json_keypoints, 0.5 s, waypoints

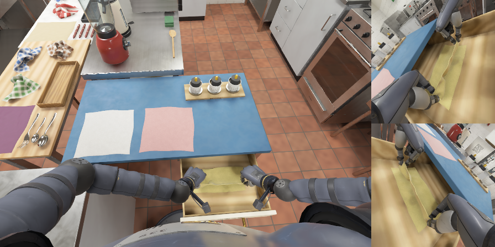R 296 -287 795, 0 0 -100, 87 50 0, 0, tips 15 38 125, 17 52 126, 6 45 63, -10 43 56, -22 42 51. L 305 -76 795, 0 0 -100, -74 67 0, 0, tips 16 -39 125, 17 -52 126, 6 -45 63, -10 -43 56, -22 -41 51. Base. Head -5 58. Camera 119 -6 1610, 53 -5 -85, -9 -100 0
{"right": {"points": [295.9, -287.1, 915.4, 287.0, -292.1, 795.4, 304.3, -282.2, 795.4], "thumb": [14.6, 37.7, 125.4], "index": [16.5, 51.9, 125.7], "middle": [6.4, 44.9, 62.6], "ring": [-10.1, 43.3, 55.7], "little": [-21.8, 41.9, 51.1]}, "left": {"points": [305.4, -76.0, 915.1, 297.5, -69.2, 795.2, 312.3, -82.6, 795.1], "thumb": [15.6, -38.7, 125.3], "index": [16.5, -52.1, 125.8], "middle": [6.2, -44.7, 62.6], "ring": [-10.0, -43.1, 55.9], "little": [-21.8, -41.5, 50.7]}, "base": [0.0, 0.0, 0.000], "head": [-0.088, 1.011]}

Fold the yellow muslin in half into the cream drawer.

{"right": {"points": [275.1, -286.4, 889.0, 266.3, -291.5, 769.0, 283.6, -281.5, 769.0], "thumb": [15.8, 51.2, 121.0], "index": [18.8, 40.9, 121.7], "middle": [6.4, 44.9, 62.5], "ring": [-10.2, 43.5, 55.5], "little": [-21.4, 41.9, 51.1]}, "left": {"points": [287.6, -76.0, 888.4, 279.7, -69.1, 768.5, 294.6, -82.6, 768.4], "thumb": [16.0, -50.7, 121.6], "index": [18.5, -40.9, 121.7], "middle": [6.2, -44.7, 62.5], "ring": [-10.1, -43.3, 55.7], "little": [-21.4, -41.5, 50.7]}}
